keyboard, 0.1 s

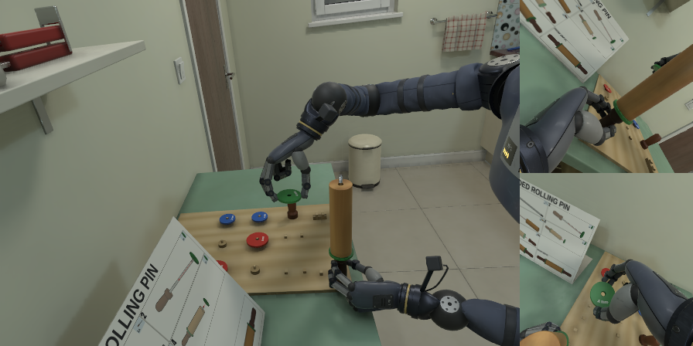R 16 398 665, -2 95 -31, -100 -1 2, 49, tips 15 12 125, 24 75 125, 7 75 125, -10 41 59, -21 41 53. L 120 567 610, -41 5 91, 91 2 41, 18, tips 15 -28 124, 24 -61 125, 6 -62 125, -10 -43 56, -22 -42 50. Base. Camera 629, -5 45 89, 99 11 0

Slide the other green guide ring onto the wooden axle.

R> d11 r18 s1 q2 x15 L> x15
